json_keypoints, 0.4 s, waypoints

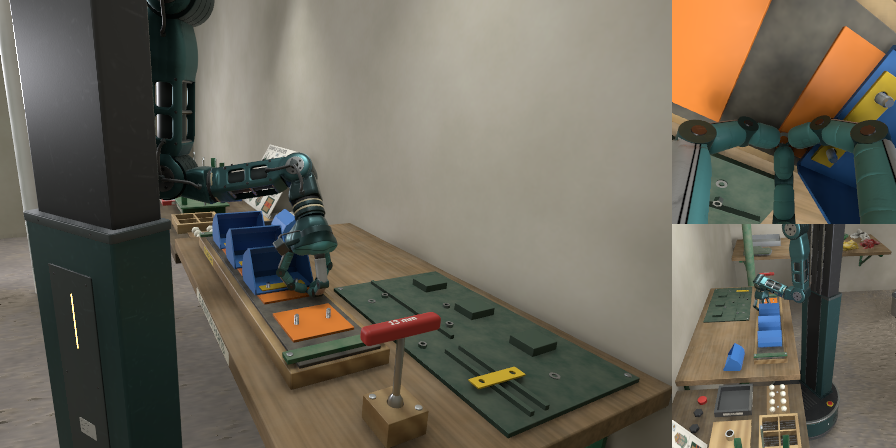R 131 -269 887, 0 0 -100, 57 82 0, 10, tips 0 -13 136, 12 7 136, -12 7 136. Base. Camera -544 -682 1242, 85 45 -26, 48 -88 4
{"arm": {"points": [131.8, -269.4, 1006.8, 122.7, -281.7, 886.8, 139.8, -256.8, 886.7], "thumb": [0.0, -13.2, 136.2], "index": [11.7, 6.7, 136.1], "middle": [-11.8, 6.8, 136.0]}, "base": [0.0, 0.0, 0.000]}

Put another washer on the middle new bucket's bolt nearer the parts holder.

{"arm": {"points": [140.9, -275.6, 1057.9, 135.7, -283.8, 937.5, 152.0, -262.8, 938.3], "thumb": [0.0, -12.5, 135.3], "index": [9.6, 5.7, 134.8], "middle": [-10.4, 6.4, 135.4]}}
